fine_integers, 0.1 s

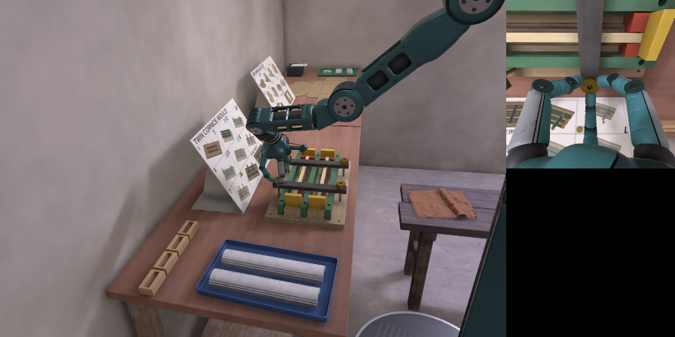R 552 59 88, 0 0 -100, 19 98 0, 22, tips 0 -21 151, 17 10 150, -15 9 150. Base. Camera -25 944 701, 53 -70 -47, -82 -57 -8
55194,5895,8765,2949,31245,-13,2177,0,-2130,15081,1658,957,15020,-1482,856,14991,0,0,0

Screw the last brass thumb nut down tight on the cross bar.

54965,5767,8847,6644,30712,-7,636,0,573,13545,-1359,-853,12762,1418,-865,12762,4,0,-7
